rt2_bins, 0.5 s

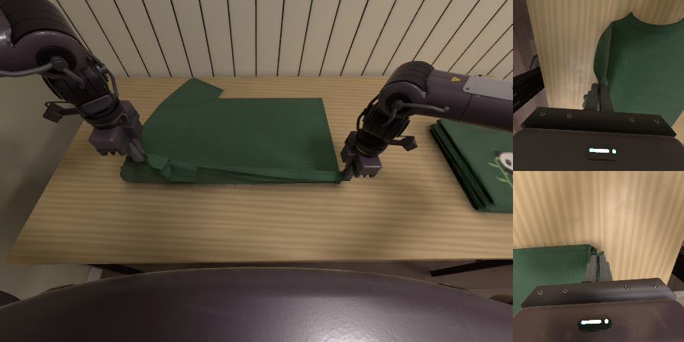R 440 -260 78, 0 0 -100, -100 -1 0, 4. L 433 286 179, 0 0 -100, 100 1 0, 4. Base. Head 0 58. Camera 124 0 602, 53 0 -85, 0 -100 0

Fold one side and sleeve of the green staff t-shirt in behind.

0 128 128 128 128 128 128 248 128 128 127 128 128 127 249 128 128 128 128 128
